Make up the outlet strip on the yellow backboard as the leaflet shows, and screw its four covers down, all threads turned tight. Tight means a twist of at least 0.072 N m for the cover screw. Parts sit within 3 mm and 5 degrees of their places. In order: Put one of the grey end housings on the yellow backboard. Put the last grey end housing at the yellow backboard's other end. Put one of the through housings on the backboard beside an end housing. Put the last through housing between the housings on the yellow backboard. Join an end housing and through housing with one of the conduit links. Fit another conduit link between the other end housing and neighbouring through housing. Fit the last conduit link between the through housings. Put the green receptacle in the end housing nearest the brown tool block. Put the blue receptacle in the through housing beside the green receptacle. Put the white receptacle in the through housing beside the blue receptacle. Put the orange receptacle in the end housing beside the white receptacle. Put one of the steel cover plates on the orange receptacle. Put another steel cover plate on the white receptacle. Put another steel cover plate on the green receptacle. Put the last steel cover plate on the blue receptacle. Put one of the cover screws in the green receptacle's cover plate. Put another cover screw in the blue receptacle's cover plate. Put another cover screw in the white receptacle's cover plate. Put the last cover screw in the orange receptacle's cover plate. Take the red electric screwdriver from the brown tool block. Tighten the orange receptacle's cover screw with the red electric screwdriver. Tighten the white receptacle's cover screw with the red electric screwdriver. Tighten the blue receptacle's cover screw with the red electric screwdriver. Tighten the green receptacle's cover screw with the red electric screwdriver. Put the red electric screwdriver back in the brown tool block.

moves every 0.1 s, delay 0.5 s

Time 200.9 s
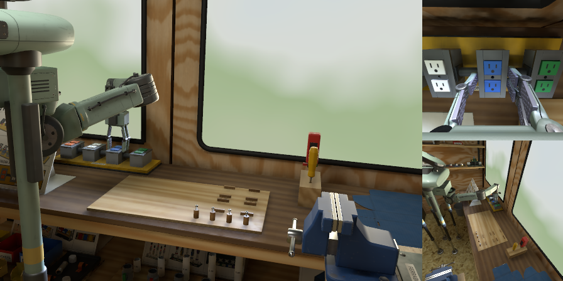C514 R408609656500600501597500477057e446539574

hold
R500492500
R501485498500500500460
R508486492500500500460
R516491484500500500460
R526496473500500500460
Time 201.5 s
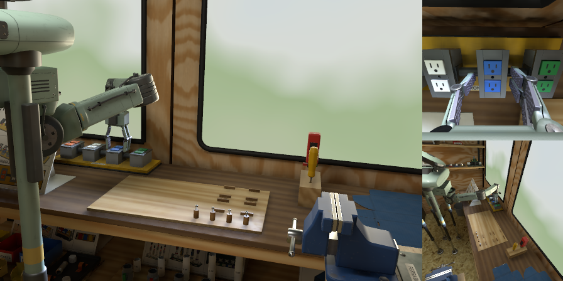C514 R408609656500600501597500477069e446539574

R534498465500500500465
R538500461
R539500460
R538500460
R538500460
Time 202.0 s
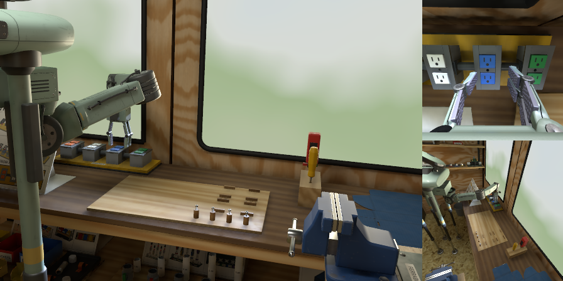C514 R412603651500600501597500477054e452535567

R538500460
R538500461
R538500461
R538500460
R539500459
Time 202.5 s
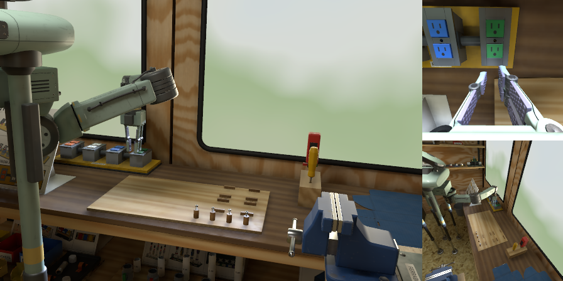C514 R432603629500600502597500477023e466532542

R538500461
R537501461
R537501461
R537500462
R538500461499500500500
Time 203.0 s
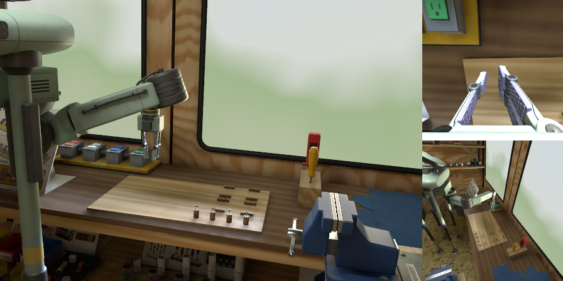C514 R451603609500600501597500477023e472531521

R538500460e496507462
R538500461
R539500460
R538500460
R537500461
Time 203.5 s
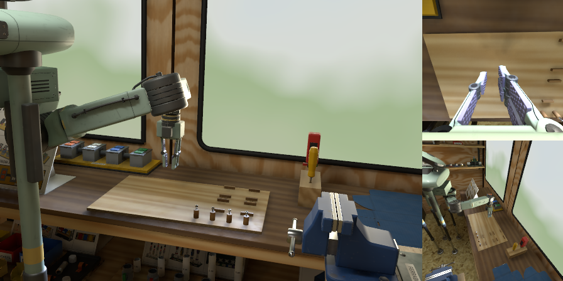C514 R473603585500600501597500477023e472532492

R538500461
R538500461
R537500461
R537500461
R538500460
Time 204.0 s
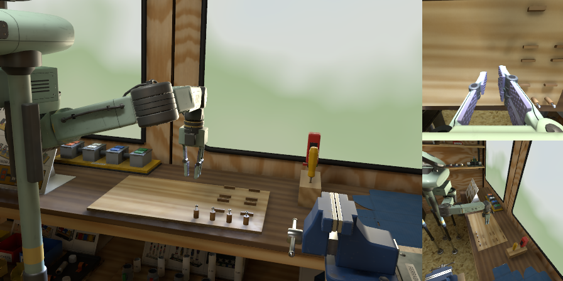C514 R493603563500600501597500477023e467536474

R538500461
R538500461
R532501467
R526504473
R516509484
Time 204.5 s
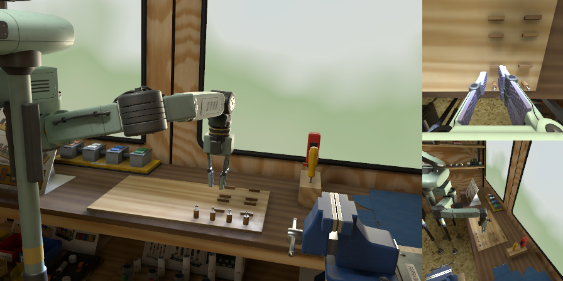C514 R511603543500600501597500477023e464538465

R507512493
R502509498
R500505500
hold
R500502501
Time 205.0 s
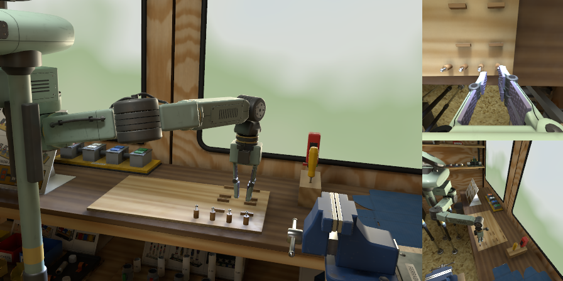C514 R528604523500600501597501477023e462541462

R500501500
hold
hold
hold
hold
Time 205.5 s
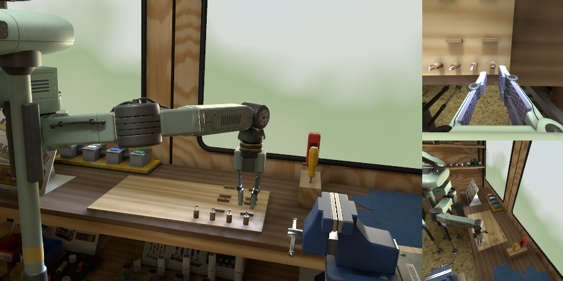C514 R530608522500600500597500477023e463544461

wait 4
R500508501500501501500
R501515501
R501516501
R500513500
R500508500
hold
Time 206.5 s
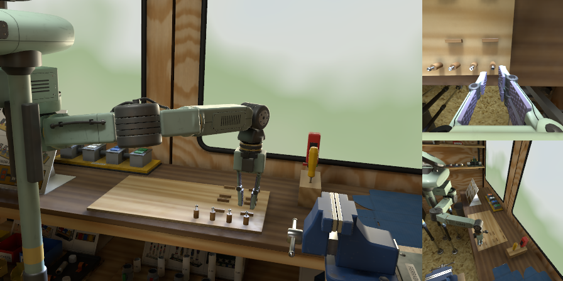C514 R530608522500600500597500477023e463544461

R500500500
R500499500499500500477
R500500500
R500500500500500500500
hold
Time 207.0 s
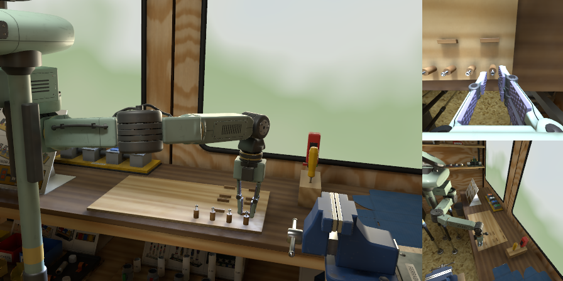C514 R530615522499600500597501476023e464547462

hold
hold
hold
hold
hold
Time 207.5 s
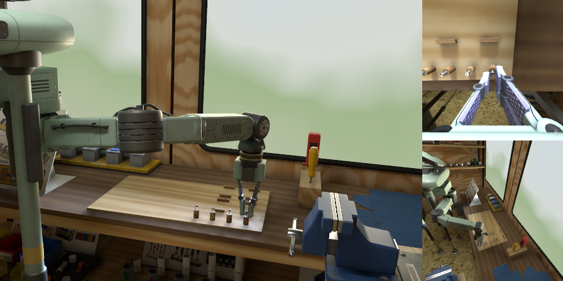C514 R530615522499600500597501476009e464547462

hold
R500494500
R500488500
R500480500
R500476500
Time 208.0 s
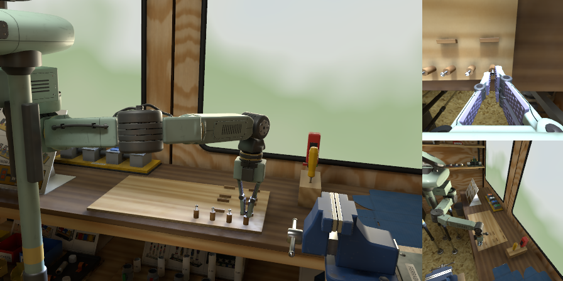C514 R530615522499600500597501476008e464547462

R500480500
R500488500
R500494500
hold
hold
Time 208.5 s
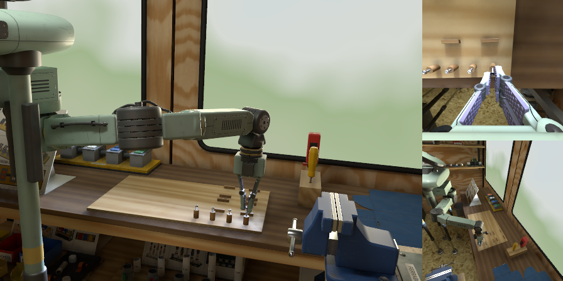C514 R530608522499600500597500476008e463543462

hold
R495500507
R488499515
R478498527
R470497536
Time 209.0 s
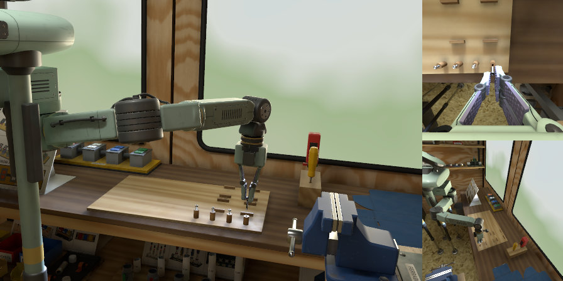C514 R530603522499600500597501476008e463541462

R467497540
R466497541
R465497543
R466496543
R466496543
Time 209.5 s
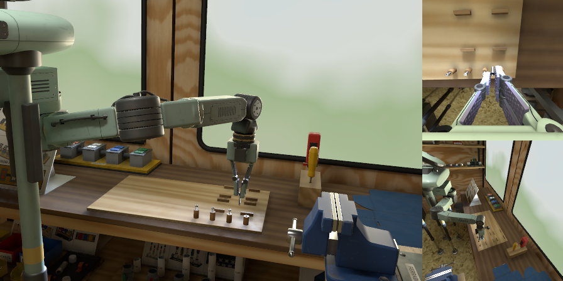C514 R522603533500600500597500476008e463539464

R466497542
R466497541
R466497541
R466497542
R465497543
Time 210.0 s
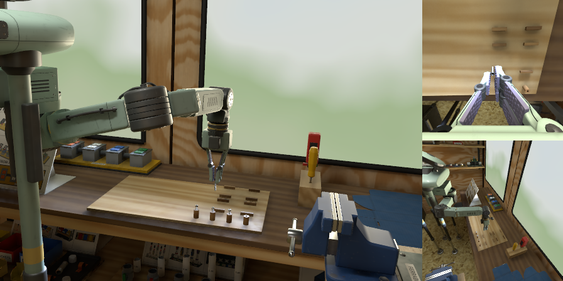C514 R504601557500600499597500476008e467536474

R466496542
R466496541
R466497543
R466497542
R466497541e499502541
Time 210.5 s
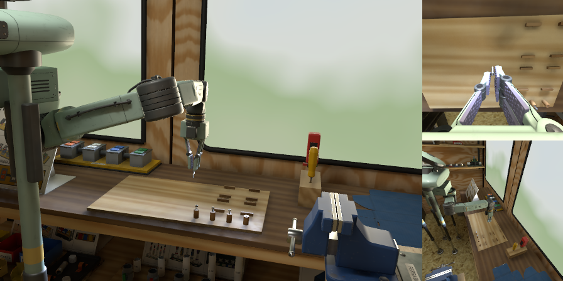C514 R486599580499600499597500476008e472532491

R466496542e500513543
R466497542e498514544
R466497542e492505545
R466496542e487499546
R465496543e484500546
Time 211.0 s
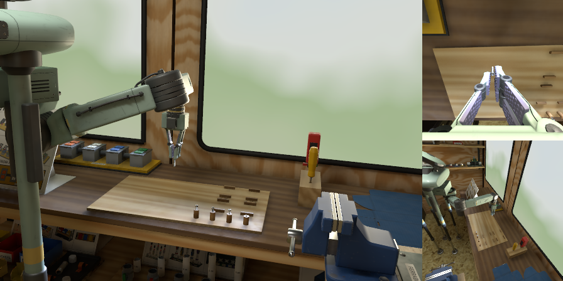C514 R468597604499600499597501476008e473531514

R466497542501499499500
R466497542
R467497540
R472499535
R480503525
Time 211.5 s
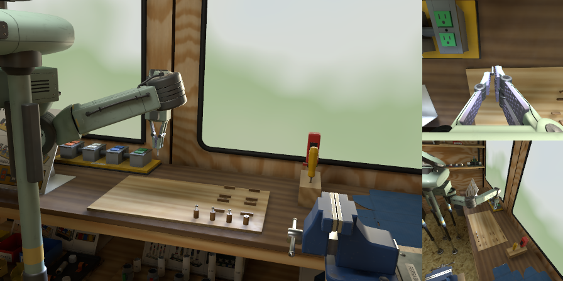C514 R451595625499600499597501476008e470534534

R488507515
R495507506
R499506502
R501504500
hold
